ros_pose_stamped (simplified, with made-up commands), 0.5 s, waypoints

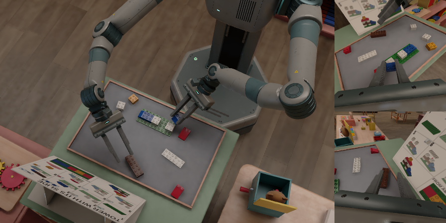R 811 -158 874, 43 68 -60, 85 -53 0, 46. L 573 -45 858, 63 -36 -69, -51 -86 -1, 30. Base. Camera 1205 196 2365, -39 -17 -91, -43 90 1
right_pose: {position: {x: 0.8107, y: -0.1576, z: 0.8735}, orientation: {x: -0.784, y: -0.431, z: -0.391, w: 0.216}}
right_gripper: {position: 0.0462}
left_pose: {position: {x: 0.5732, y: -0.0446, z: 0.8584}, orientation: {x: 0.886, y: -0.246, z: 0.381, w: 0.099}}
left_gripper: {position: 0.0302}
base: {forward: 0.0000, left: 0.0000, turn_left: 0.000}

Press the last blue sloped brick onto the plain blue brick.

right_pose: {position: {x: 0.8106, y: -0.1577, z: 0.8733}, orientation: {x: -0.784, y: -0.431, z: -0.391, w: 0.216}}
left_pose: {position: {x: 0.5901, y: -0.1129, z: 0.8581}, orientation: {x: 0.761, y: -0.514, z: 0.329, w: 0.220}}
left_gripper: {position: 0.0000}
